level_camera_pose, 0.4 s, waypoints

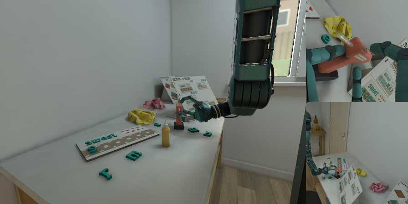R 144 179 730, -72 1 69, 61 -48 64, 54, tips 0 -34 145, 31 18 148, -31 18 148. Base. Camera 287, -1 19 98, 100 3 0
R536545433428501569561452564054t500500500i500500500m500500500 B500500500

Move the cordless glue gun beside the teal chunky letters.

R536548430436522574564462567053i498499497m502499497
